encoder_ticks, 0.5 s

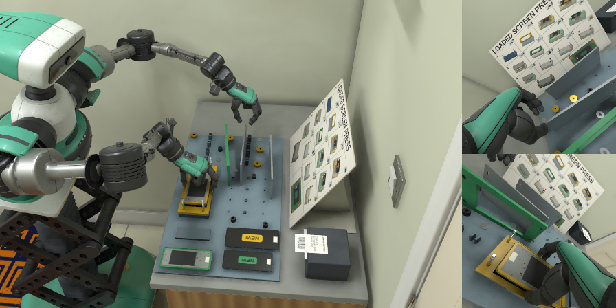R joints 113 9 -116 111 57 -75 112, 451 61 50, 0 -3 -100, 100 -2 0, 68, tips 15 5 124, 24 88 125, 7 88 126, -10 42 56, -22 42 51. L joints 78 67 -66 107 60 -68 42, 580 288 136, -1 0 -100, -100 0 1, 22, tips 15 -29 124, 23 -66 125, 6 -66 125, -10 -41 66, -21 -40 59. Torso joints 220. Base. Camera 680 -966 1080, -9 75 -66, 99 10 -2
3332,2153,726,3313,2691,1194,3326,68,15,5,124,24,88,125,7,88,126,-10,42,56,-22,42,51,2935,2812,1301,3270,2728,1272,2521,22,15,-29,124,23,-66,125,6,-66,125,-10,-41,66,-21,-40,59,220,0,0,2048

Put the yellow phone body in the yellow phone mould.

3314,2156,738,3308,2683,1178,3313,54,16,18,124,23,80,125,6,82,125,-11,42,56,-21,41,52,2936,2813,1302,3271,2728,1271,2521,23,15,-29,124,23,-66,125,6,-66,125,-10,-41,65,-22,-40,59,220,0,0,2048
